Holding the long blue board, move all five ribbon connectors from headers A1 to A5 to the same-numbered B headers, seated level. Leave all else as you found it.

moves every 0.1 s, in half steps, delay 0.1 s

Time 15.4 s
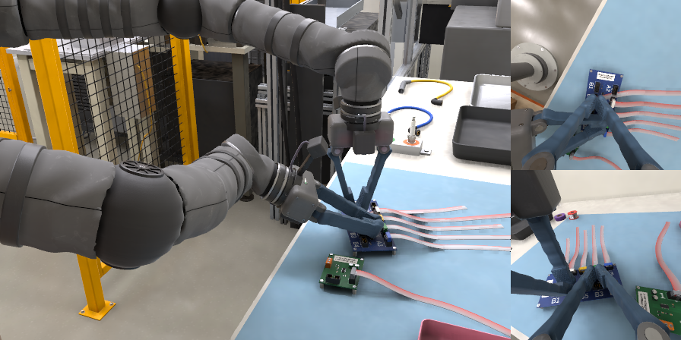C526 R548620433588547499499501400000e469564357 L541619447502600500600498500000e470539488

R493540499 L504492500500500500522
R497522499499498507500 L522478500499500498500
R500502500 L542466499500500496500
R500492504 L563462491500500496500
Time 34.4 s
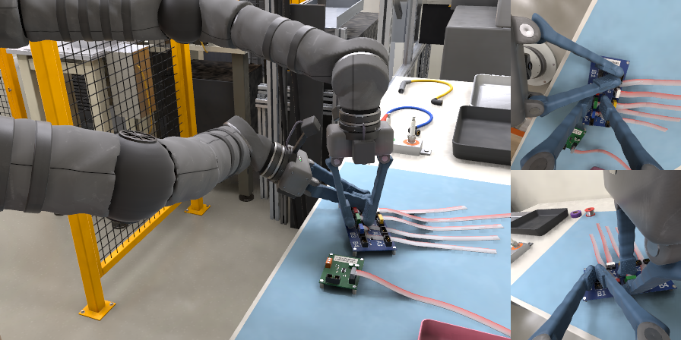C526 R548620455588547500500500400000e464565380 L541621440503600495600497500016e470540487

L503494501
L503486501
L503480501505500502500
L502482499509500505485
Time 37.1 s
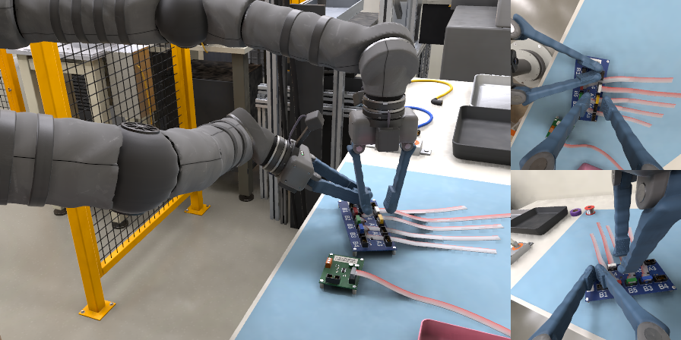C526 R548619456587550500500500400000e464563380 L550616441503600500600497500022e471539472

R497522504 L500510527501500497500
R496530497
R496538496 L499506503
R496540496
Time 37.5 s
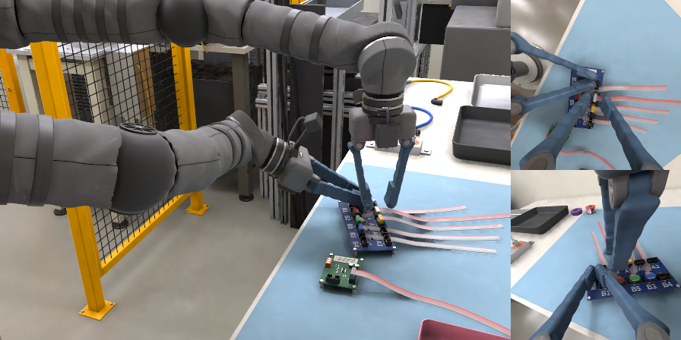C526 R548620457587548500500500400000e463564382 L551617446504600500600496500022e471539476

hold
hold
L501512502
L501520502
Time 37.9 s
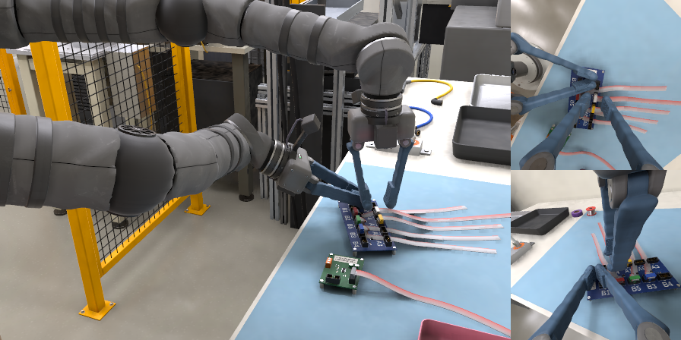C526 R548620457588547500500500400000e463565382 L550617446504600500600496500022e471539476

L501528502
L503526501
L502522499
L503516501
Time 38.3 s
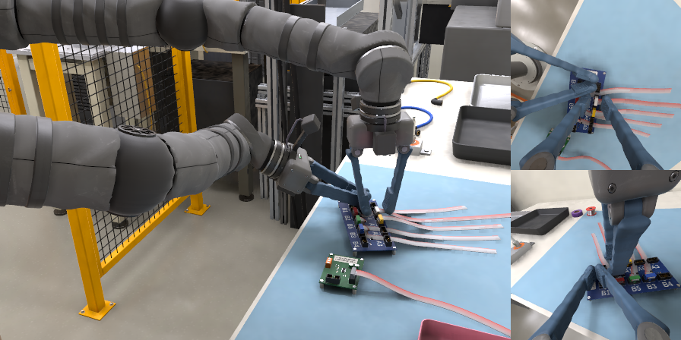C526 R548620457588547500500500400000e463565382 L550620447504600500600496500022e471542476

L503512501
hold
hold
L500506500500500500478
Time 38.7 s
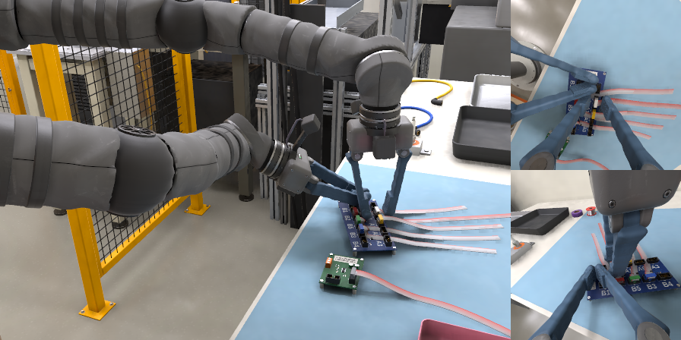C526 R548620457588547500500500400000e463565382 L550621447505600500600495500022e471542476

hold
hold
L503506501
hold
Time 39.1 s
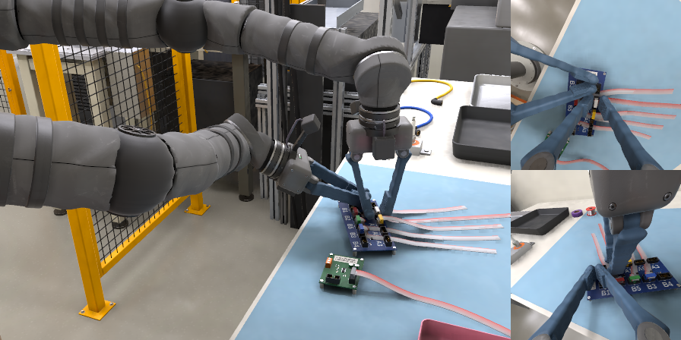C526 R548620457588547500500500400000e463565382 L550622447505600500600495500006e471542476

hold
hold
hold
L502500499
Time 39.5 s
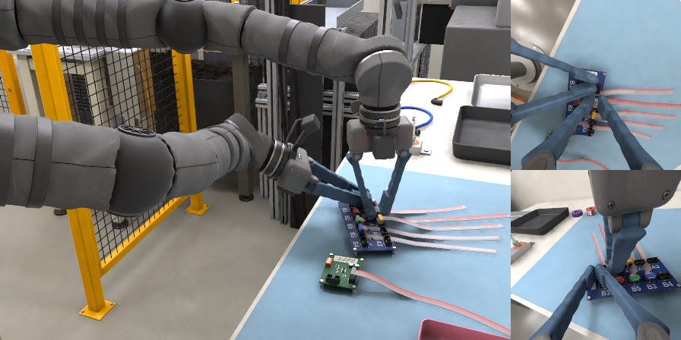C526 R548620457588547500500500400000e463565382 L550621447505600500600495500005e471542476

L502496499
L502492499
L502490499
L502486499
L502482499
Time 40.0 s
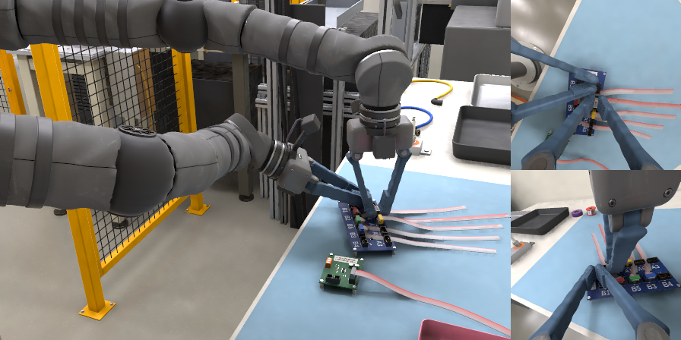C526 R548620457588547500500500400000e463565382 L550621447505600500600495500005e471542476

L502476499
L504468498
R496540496 L507470488
L512470474
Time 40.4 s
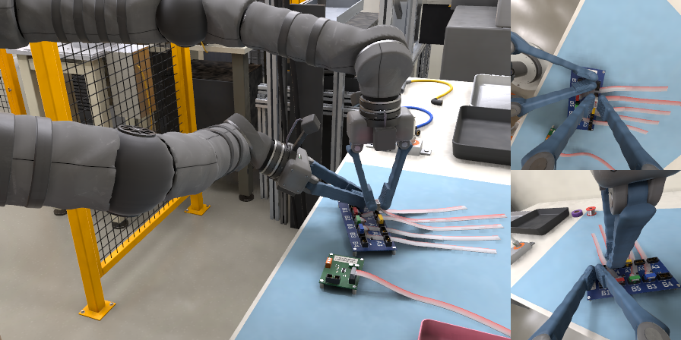C526 R548620457588547500500500400000e463565382 L550617446505600500600495500005e471540477

L510478448
L506490430
L502500419501502497500
L495504418
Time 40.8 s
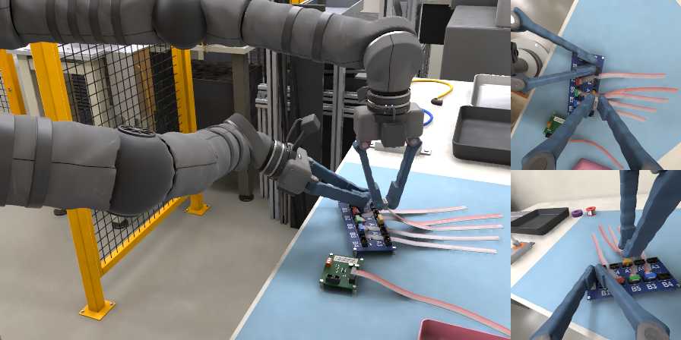C526 R548620457588547500500500400000e463565382 L551613436505600500600495500005e471539465

L477510435
L457516459499500503500
L449520483
L451518491
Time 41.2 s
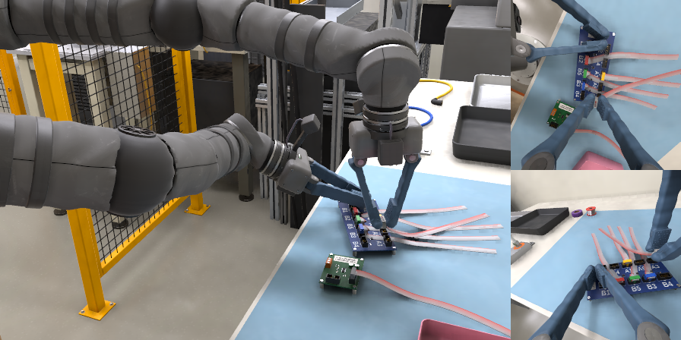C526 R548620457588547500500500400000e463565382 L546615427505600501600495499005e471538468

L465516497
L481514498
L494512501
hold
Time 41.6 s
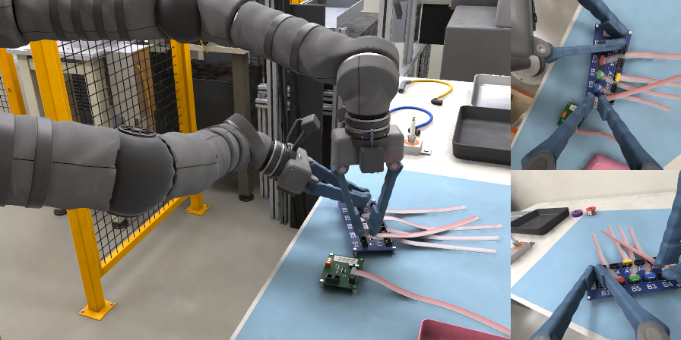C526 R548620457588547500500500400000e463565382 L541617426505600500600495499005e471537474

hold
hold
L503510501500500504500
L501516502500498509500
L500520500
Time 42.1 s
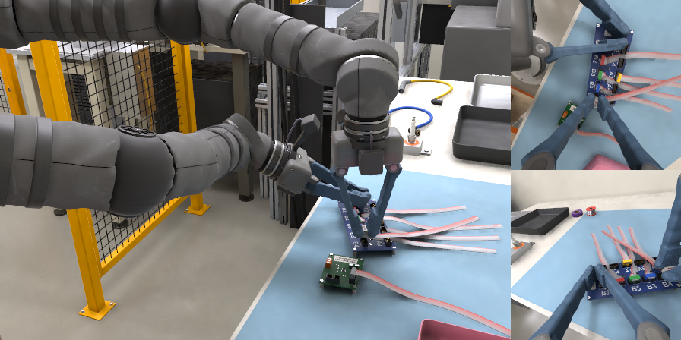C526 R548620457588547500500500400000e463565382 L541618426504600500600496499005e471538474

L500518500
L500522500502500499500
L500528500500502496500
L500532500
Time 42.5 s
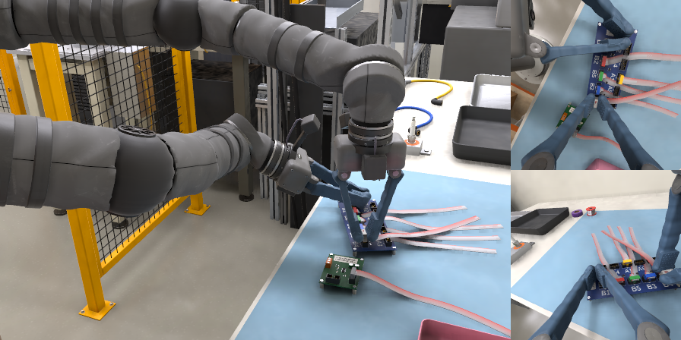C526 R548620457588547500500500400000e463565382 L541620427501600500600499500005e471540471

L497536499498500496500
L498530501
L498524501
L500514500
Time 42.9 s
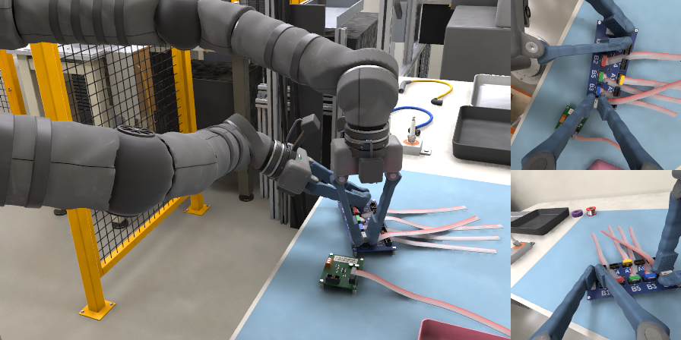C526 R548620457588547500500500400000e463565382 L541621427504600500600496500005e471540473

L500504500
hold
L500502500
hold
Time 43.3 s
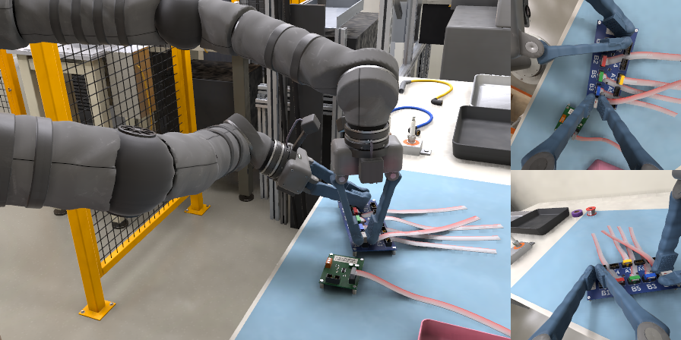C526 R548620457588547500500500400000e463565382 L541621427504600500600496500005e471540473

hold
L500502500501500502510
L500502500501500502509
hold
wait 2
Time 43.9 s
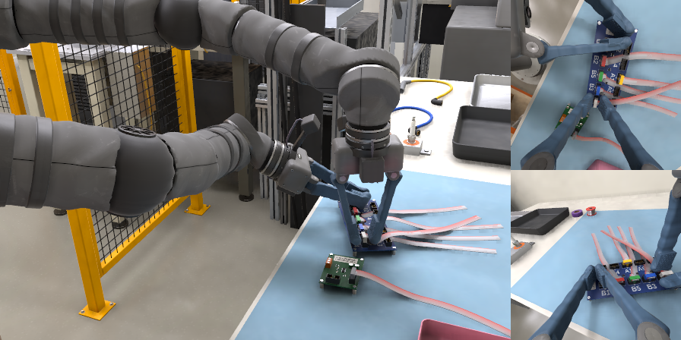C526 R548620457588547500500500400000e463565382 L540621427503600500600497500016e471540473

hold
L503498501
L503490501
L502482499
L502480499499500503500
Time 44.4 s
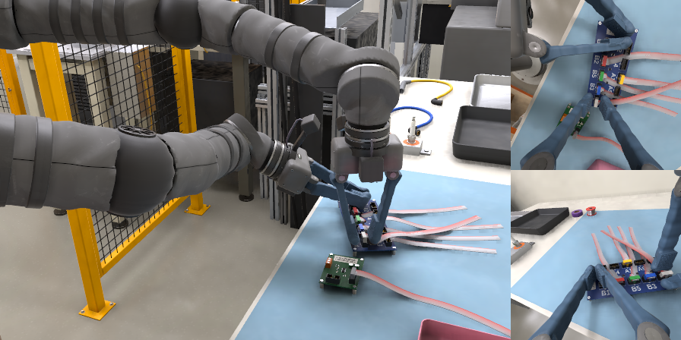C526 R548620457588547500500500400000e463565382 L540620426503600500600497500015e471540473

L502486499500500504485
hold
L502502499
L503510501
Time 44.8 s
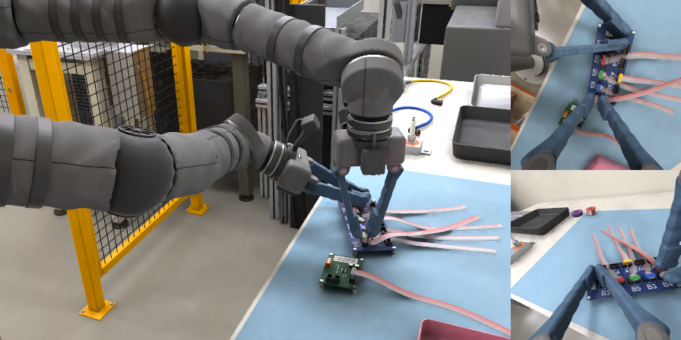C526 R548620457588547500500500400000e463565382 L540618426501600500600499500000e471538472

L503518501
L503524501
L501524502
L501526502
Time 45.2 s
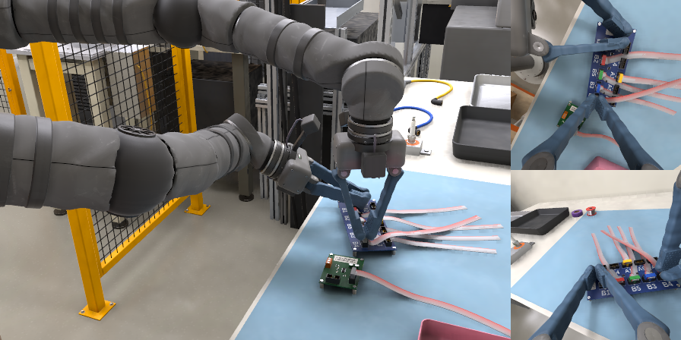C526 R548620457588547500500500400000e463565382 L541619426502600500600498500000e471539471

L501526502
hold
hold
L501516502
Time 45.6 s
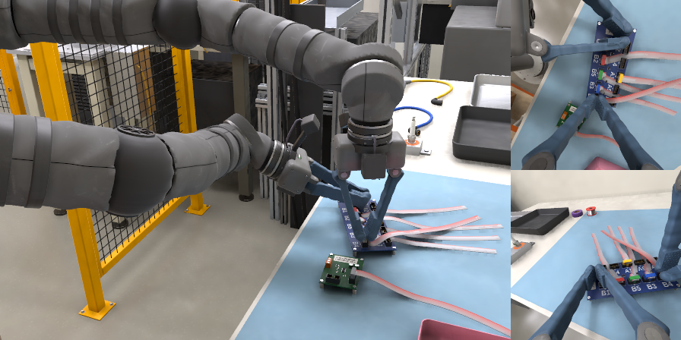C526 R548620457588547500500500400000e463565382 L541619426502600500600498500000e471539471

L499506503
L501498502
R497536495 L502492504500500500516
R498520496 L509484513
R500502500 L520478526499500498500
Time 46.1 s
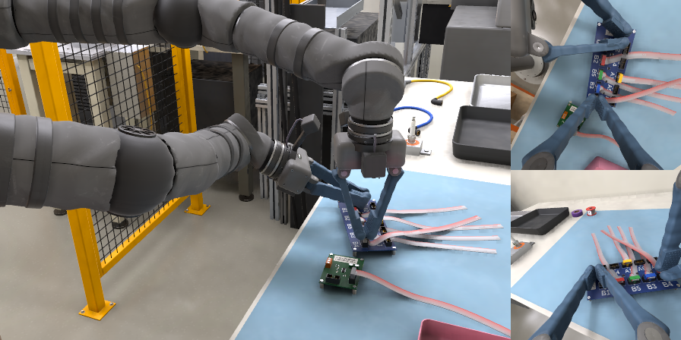C526 R548620457588547500500500400000e463565382 L541618426502600500600498500000e471539471

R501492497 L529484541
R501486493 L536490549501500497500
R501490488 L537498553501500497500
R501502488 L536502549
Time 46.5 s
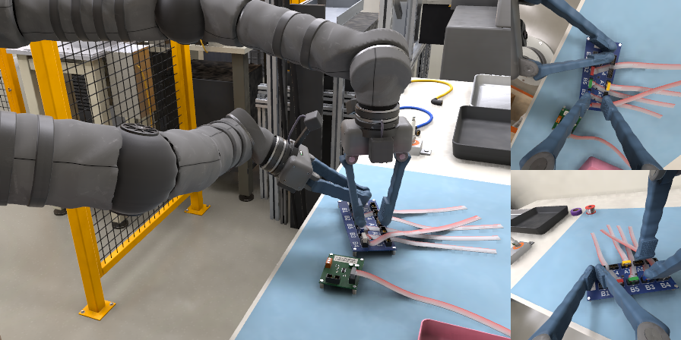C526 R548619456587550500500500400000e464564381 L546616433503600500600497500022e471537473

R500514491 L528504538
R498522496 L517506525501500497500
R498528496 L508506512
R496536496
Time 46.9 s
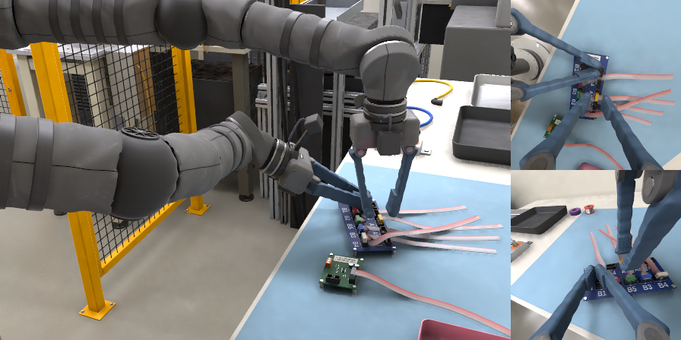C526 R548620455587549500500500400000e464565380 L550617440504600500600496500022e471539471

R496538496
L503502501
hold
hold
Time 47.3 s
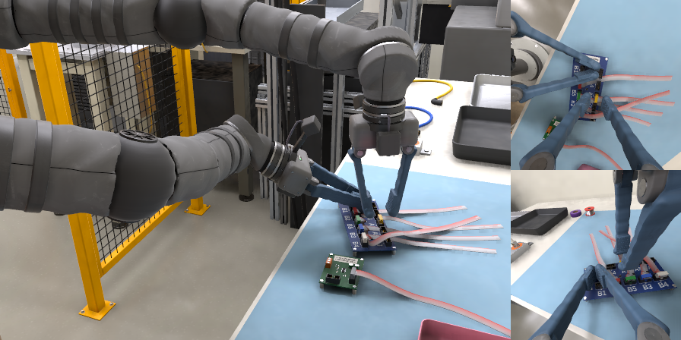C526 R548620455588547500500500400000e464565380 L550617440504600500600496500022e471539471

hold
R496542496 L504512500
R495544494 L505520502
L505528502
L504526503
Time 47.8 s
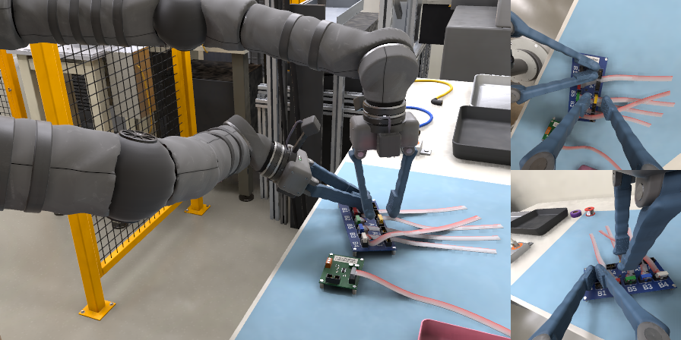C526 R548620455588547500500500400000e464565380 L550618440504600500600496500022e471540470

L503522501
L503516501
R495546494499500507500 L503512501
hold
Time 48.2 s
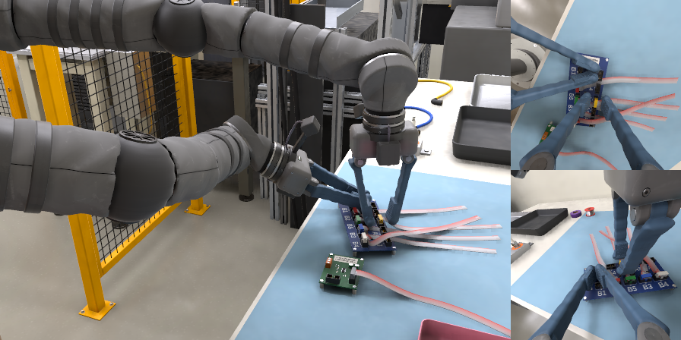C526 R548620455588547500500500400000e464565380 L550621440505600500600495500022e471542469

hold
L502506499498500501478
hold
hold
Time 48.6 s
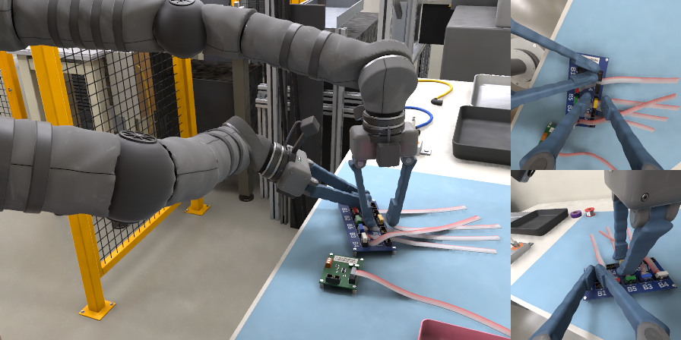C526 R548620455589546500500500400000e464566380 L550622440505600500600495500022e471543470

hold
hold
hold
hold
